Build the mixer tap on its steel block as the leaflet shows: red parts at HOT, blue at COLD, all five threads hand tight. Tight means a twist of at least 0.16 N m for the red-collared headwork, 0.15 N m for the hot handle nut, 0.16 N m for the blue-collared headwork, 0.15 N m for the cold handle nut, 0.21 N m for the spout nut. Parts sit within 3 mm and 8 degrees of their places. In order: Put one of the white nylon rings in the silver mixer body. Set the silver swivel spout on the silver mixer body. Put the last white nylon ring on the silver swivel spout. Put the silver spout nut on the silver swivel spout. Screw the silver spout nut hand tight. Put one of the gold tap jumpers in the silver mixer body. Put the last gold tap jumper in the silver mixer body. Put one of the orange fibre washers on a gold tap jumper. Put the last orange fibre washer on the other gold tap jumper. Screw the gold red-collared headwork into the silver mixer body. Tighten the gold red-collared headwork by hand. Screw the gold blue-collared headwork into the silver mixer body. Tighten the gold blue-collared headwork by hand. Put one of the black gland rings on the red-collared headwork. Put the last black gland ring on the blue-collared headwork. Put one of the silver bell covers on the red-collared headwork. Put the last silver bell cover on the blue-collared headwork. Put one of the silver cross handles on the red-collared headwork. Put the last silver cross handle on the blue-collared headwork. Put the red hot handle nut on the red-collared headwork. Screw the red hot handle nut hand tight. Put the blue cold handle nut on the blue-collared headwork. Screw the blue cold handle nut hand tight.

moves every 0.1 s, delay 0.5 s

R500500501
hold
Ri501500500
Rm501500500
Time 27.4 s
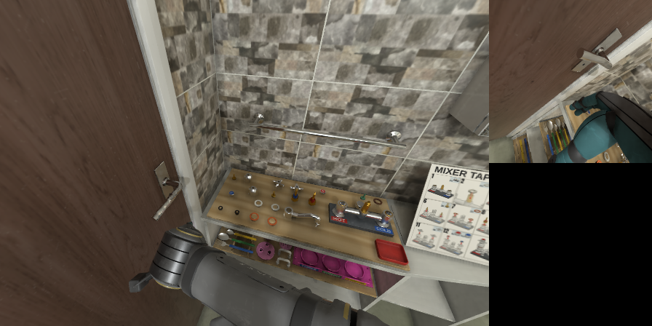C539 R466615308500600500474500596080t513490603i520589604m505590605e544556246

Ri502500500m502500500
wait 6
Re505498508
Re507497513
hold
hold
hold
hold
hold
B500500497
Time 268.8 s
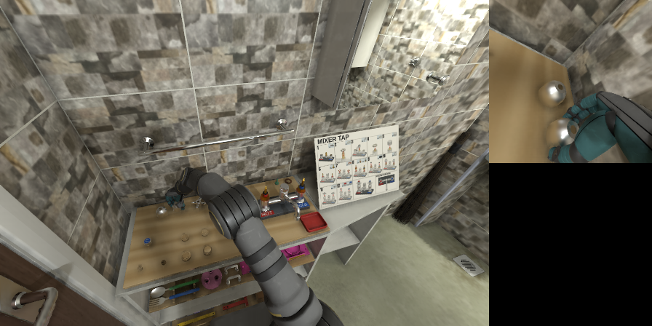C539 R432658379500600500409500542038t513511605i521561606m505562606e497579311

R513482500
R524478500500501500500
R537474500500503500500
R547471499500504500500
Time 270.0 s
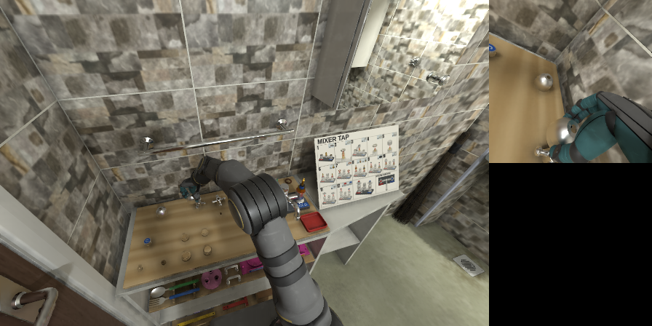C539 R454642378499600500412499548035t513513605i520561606m505561605e511562303

R565469499499506500500
R566469499500506499500
R567472498499506499500
R568476498499505499500
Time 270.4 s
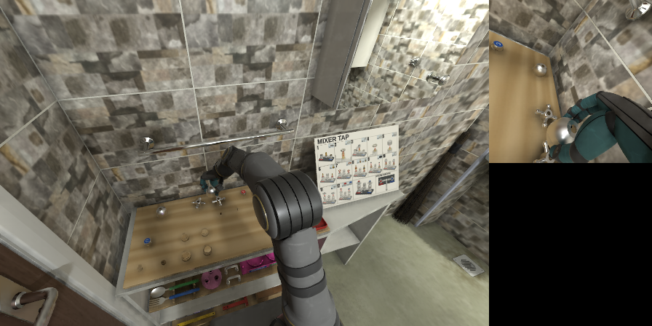C539 R475632377500600501415499553035t513513605i520561606m505561605e520555295

R566487498499505500500
R561499499500505500500
R545515499
R528527500500503499500
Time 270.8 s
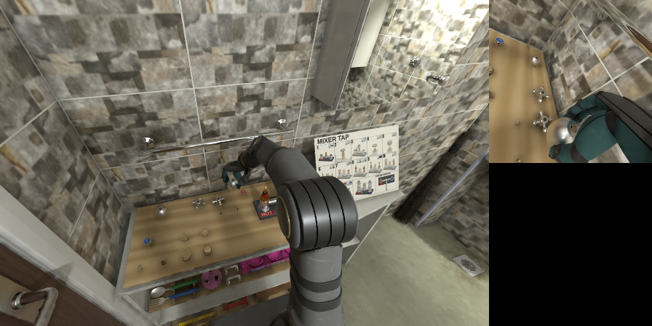C539 R496622376500600501419499558035t513513605i520561606m505561605e527551288

R513530500
R505526500
R501516500
R500508500
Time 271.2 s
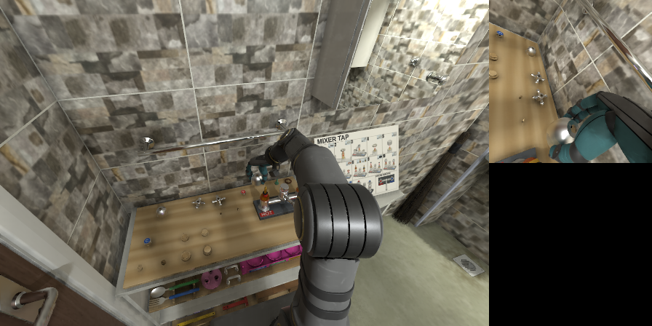C539 R519619376500600500422500563035t513513605i520561606m505561605e531551287

hold
hold
hold
hold
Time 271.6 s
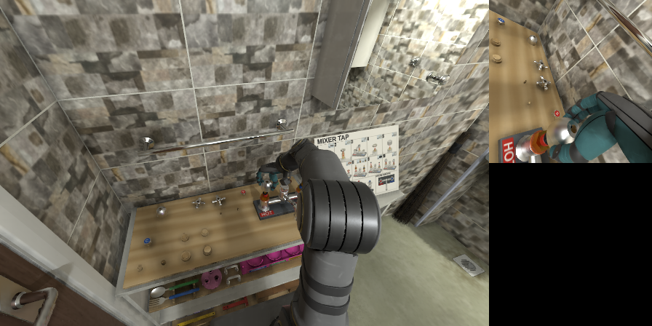C539 R522627375500600500423500564035t513513605i520561606m505561605e531552290

hold
R499500501
hold
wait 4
R499500501
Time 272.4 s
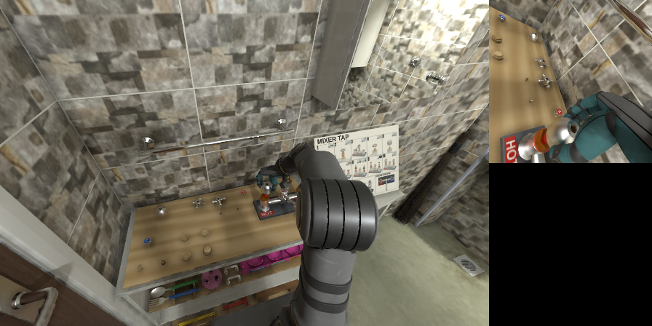C539 R522628375501600500423500564035t513513605i520561606m505561605e531552290

R499502501
R499505501t500515497
R500506501
R500507500
R500507500
R500507500e496501504
R500507501
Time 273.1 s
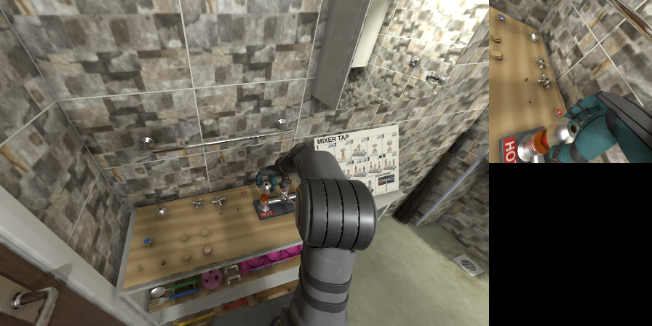C539 R521629376501600500423500564035t513513605i520561606m505561605e531552290

R500507501
R501508500
R501507500
R500507500
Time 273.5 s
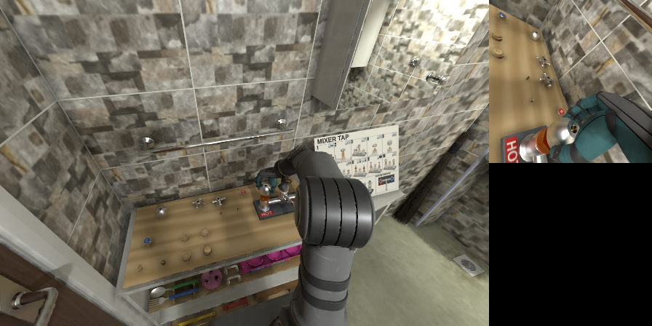C539 R521632376501600500423500564035t512513604i520561606m505561605e530552291

R500507500
R500508500
R501508500
R501507501
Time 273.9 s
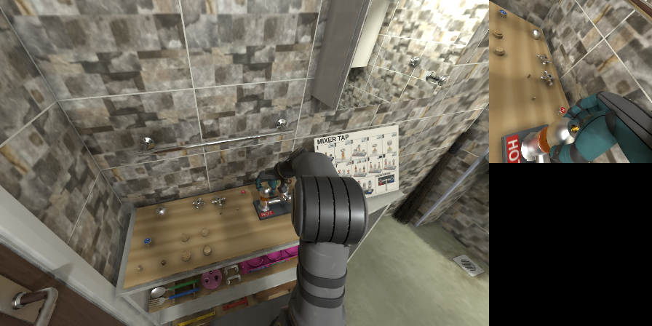C539 R522634376501600500423500564035t512513604i520561606m505561605e530553292

R500507501
R500507500
R500506500
hold
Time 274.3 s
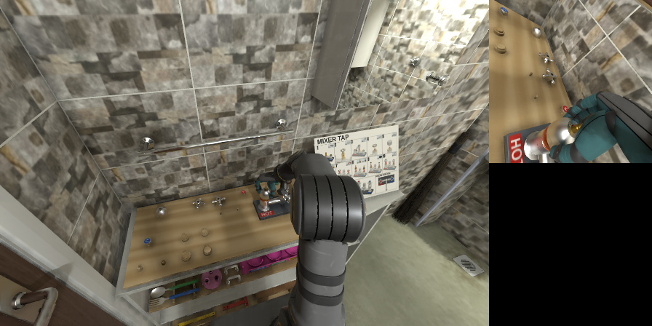C539 R521637376501600500423500564035t512513604i520561606m505561605e529553294

hold
hold
Rt501512498i500494498m500494498
Rt500504500i500498500m500498500
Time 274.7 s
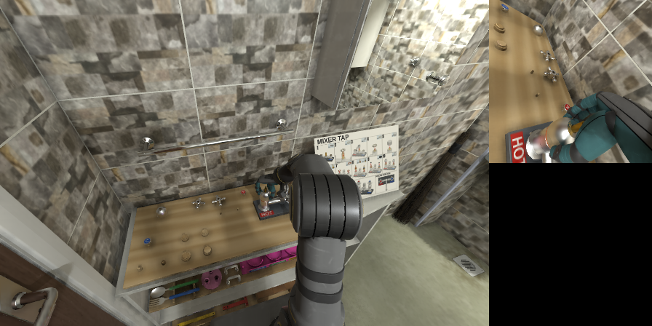C539 R522639376501600500423500564035t512513604i520561606m505561605e529554295

R500499500t500499500i500501500m500501500
R500498500t500499500i499502500m500501500
R500497500t500499500i500502500m500502500
R500496501t500498500i500502500m500502500
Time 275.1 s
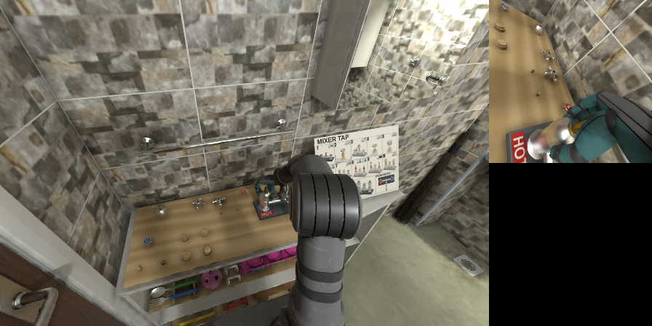C539 R522640376501600500423500564035t512513604i520561606m505561605e529554295

R500492501t500495500i500506500m500506500
R500487500t500494500i500509500m500508500
R501476500t500496500i500507500
R499467500t500499500
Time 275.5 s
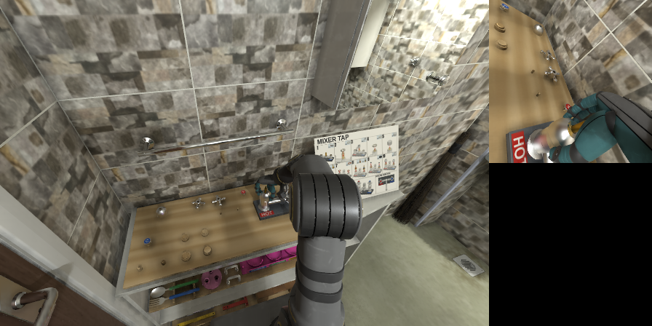C539 R521639376501600500423500564039t512511604i520563606m505563606e529554295

R489463500500499501500t500501500
R475466499500498501500
R457479498500497500500
R444493497500496500500
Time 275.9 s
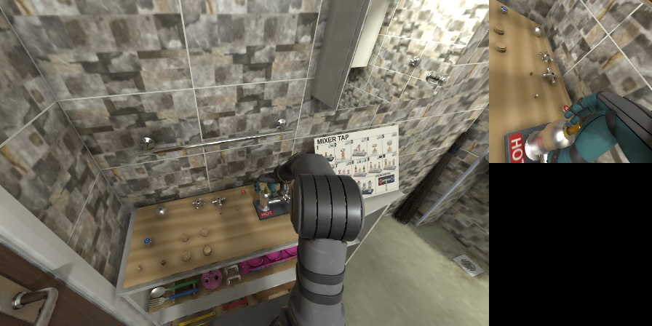C539 R521635376501600500423500564052t512506605i520571606m505570606e530553293

R436505497500495500500
R434511497500495500500
R433515497500495500500
R433516496500495500500
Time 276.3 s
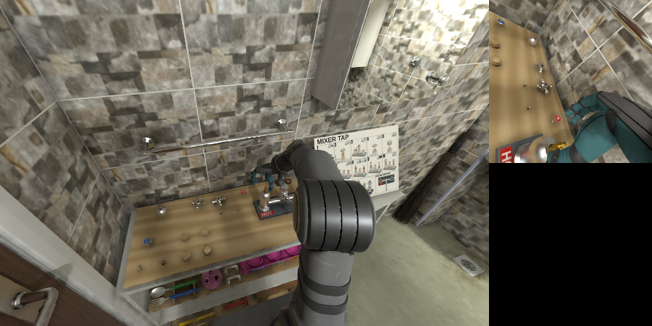C539 R512624375500600500422500562052t512507605i520572606m505571606e529551288

R434517496500495501500
R434518496500495501500
R434518496500495501500
R434518496500495501500
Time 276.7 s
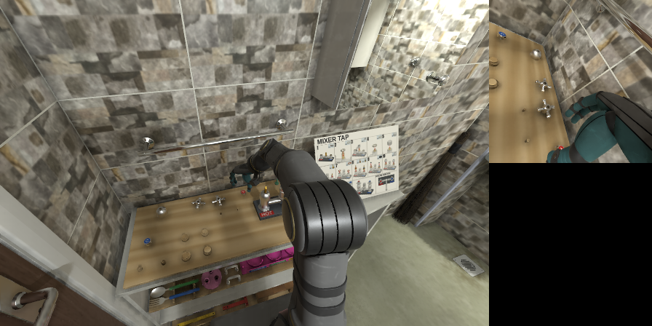C539 R491628375501600500418501558052t512507605i520572606m505571606e525552289

R434517496500495500500
R434517496501495500500
R434517496501495501500e466522513
R435518496501495501500
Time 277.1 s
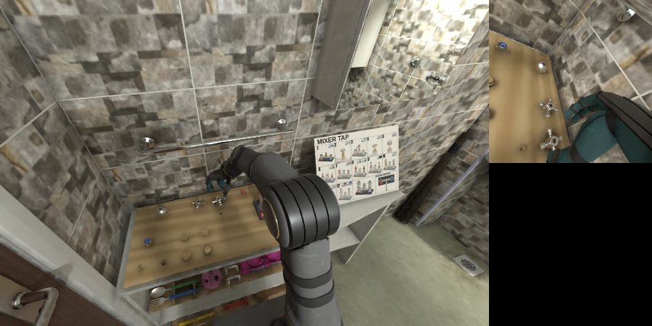C539 R471633373500600500416500554052t512507605i520572606m505571606e518555294

R436518496500495501500
R439518497500496501500
R446516497500496501500
R454515498
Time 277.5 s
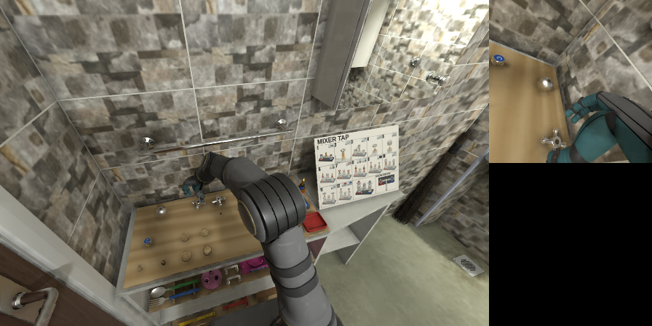C539 R447639372500600500412501548052t512507605i520572606m505571606e509561300

R465514498501498500500
R476513499
R487509500
R494504500500500501500
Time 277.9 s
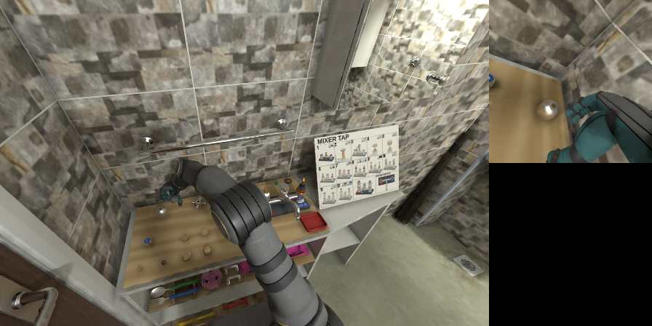C539 R429644371500600499410501544052t512507605i520572606m505572606e497570303

hold
hold
hold
hold
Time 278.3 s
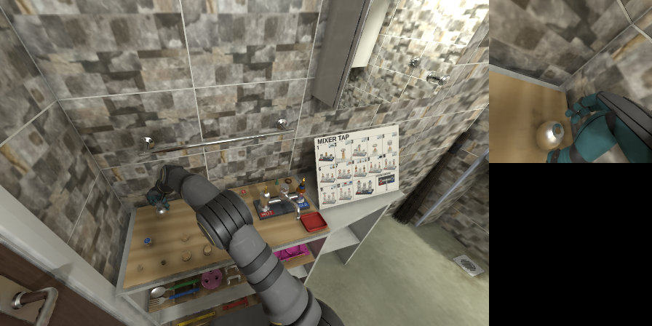C539 R419649371501600500410501543052t512507605i520572606m505571606e492577305

hold
R502499501
hold
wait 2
R502505501
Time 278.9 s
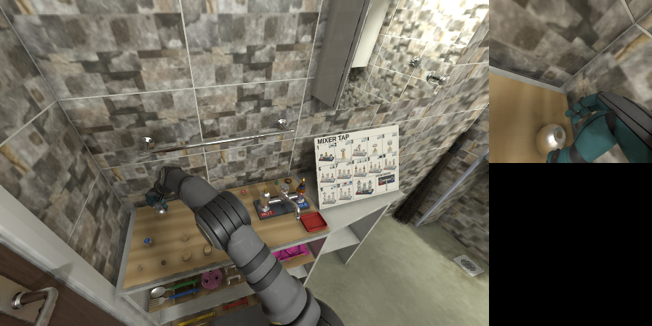C539 R419649371500600500410500543052t512507605i520572606m505571606e491577305

R501511501
R501517501
R501520500
R501518500
R501515500
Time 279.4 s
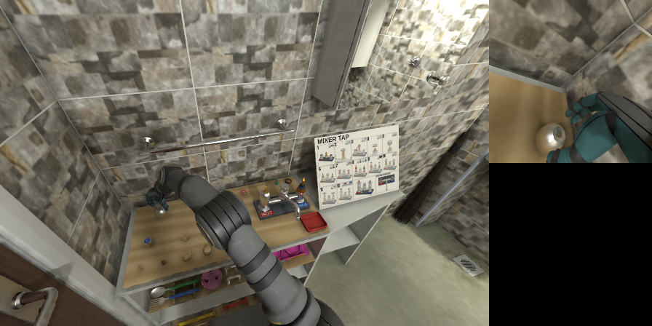C539 R419650371500600500410500543052t512507605i520572606m505571606e492577305

R501509500
hold
hold
hold
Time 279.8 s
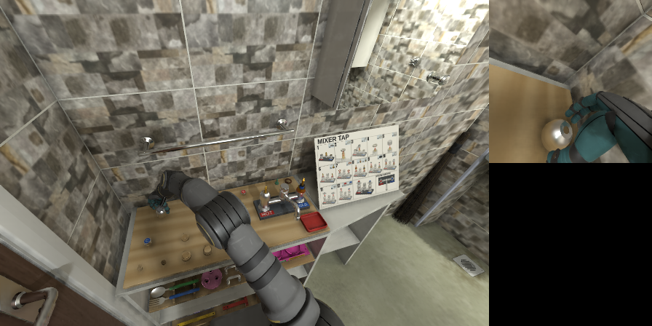C539 R419655371500600500410500543052t512507605i520572606m505571606e491580307

Rt501503500i500498500m500497500
Rt501505500i500496500m500495500
Rm500495500
Rt500505500i500496500m500494500
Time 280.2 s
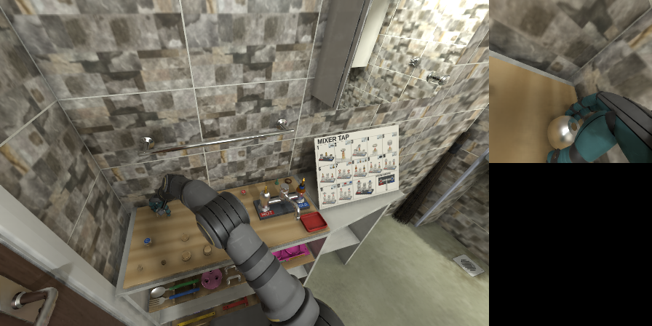C539 R419658371500600500410500543052t512507605i520572606m505571606e491581307

Rt500504500i500495500m500494500
Rt500504500i500495500m500494500
Rt499500500i500494500m500499500
Rt500499500i500493500m500500499
Rt500503500i500498500m500497499
Rt501510499i499497499m500494499
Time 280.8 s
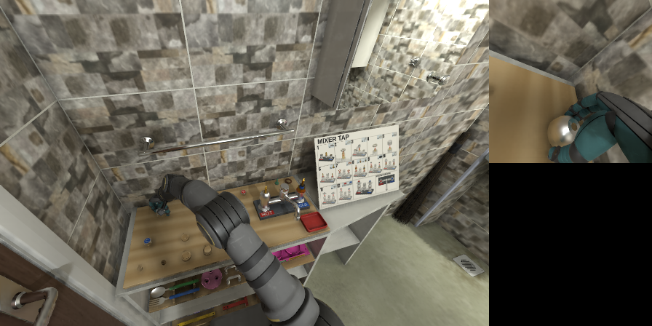C539 R419658371500600500410500543041t513512605i520567606m505565606e491581307

Rt501513499i499497499m500494499
Rt501510499m500496499
Rt501510498m500495498
R500494500i499495499
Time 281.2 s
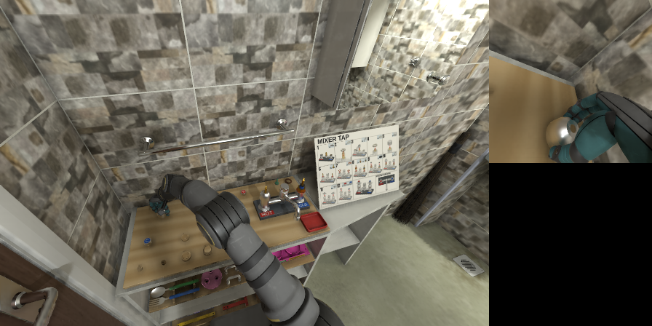C539 R419658371500600500410500543038t512511605i521562606m505563605e491581307

R502487500t500510498
R507478501t500511499
R515472502
R528469504500501500500
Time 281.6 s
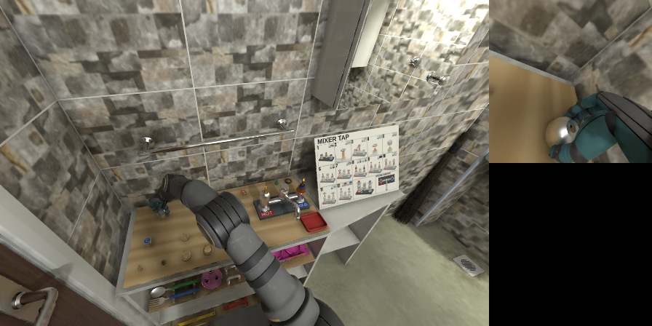C539 R419658371500600500410500543036t513513605i520562606m505562605e491581307

R540468505500502500500t500512498i500495499
R551470506500503500500t500513498m500494499
R558472506500503500500i500494499e530468488
R563476506499503500500t501514498m500493498
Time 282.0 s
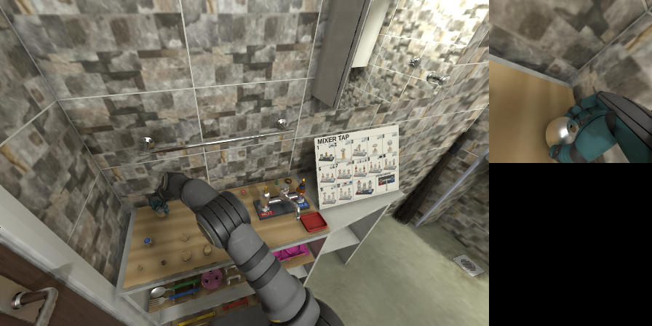C539 R420654371500600500409500543036t513513604i520562605m505561605e493577306

R565478507499504500500
R567480508
R567481508500504499500
R567482507500503499500
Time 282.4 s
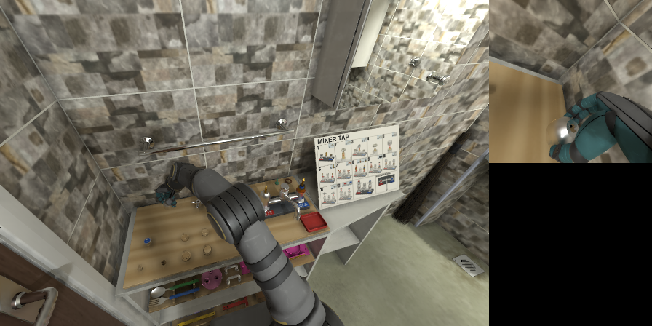C539 R433644373500600500411499545035t513514605i520562605m505562605e502567303

R567482507500503499500
R567482507499503500500
R567482507499504500500
R567483507499504500500
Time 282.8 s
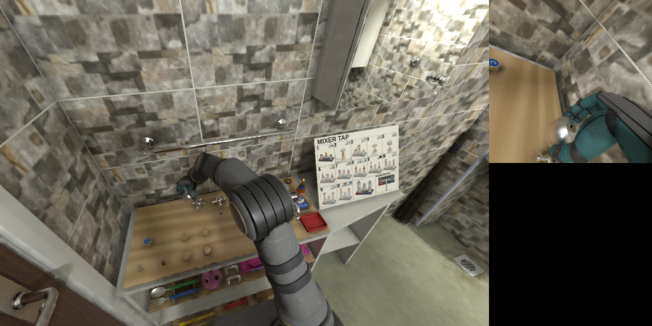C539 R454637375499600500412499548035t513514605i521562605m505561605e512559299

R567483508
R567483508500503500500
R567482508500503500500
R567482507500504500500
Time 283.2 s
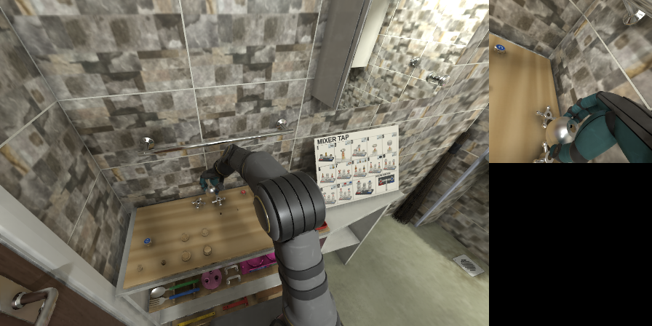C539 R479630377500600500414499552035t513514605i521562605m505561605e521555295

R566482507499504499500
R566482507499504499500
R567483508
R567484508500503500500
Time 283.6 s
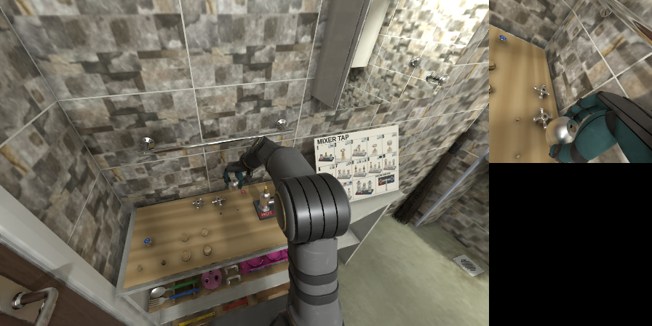C539 R498625379499600500416499555035t513514605i521562605m505561605e526553293

R567486508500503500500
R567489507500504500500e513510518
R567494507500504500500
R563504507
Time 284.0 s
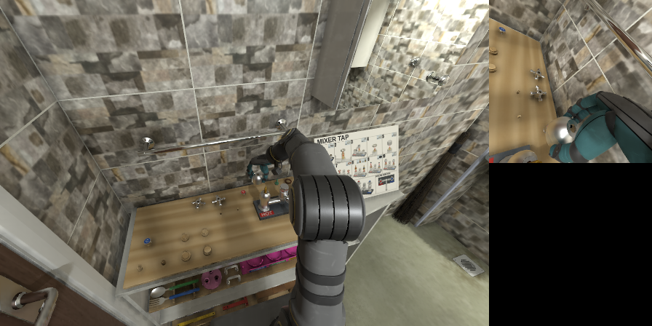C539 R522619382500600500419500558035t513514605i521562605m505561605e531554294

R556515506500503500500
R540526504
R523533502500502500500
R510531501
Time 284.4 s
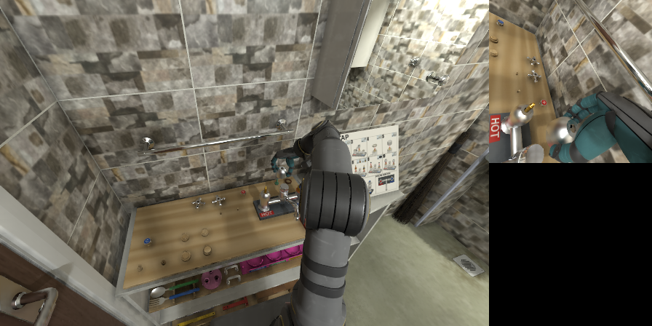C539 R542615384500600500421500561035t513514605i521562605m505561605e536557300

R503526501500501499500
R501515500
hold
R500502500
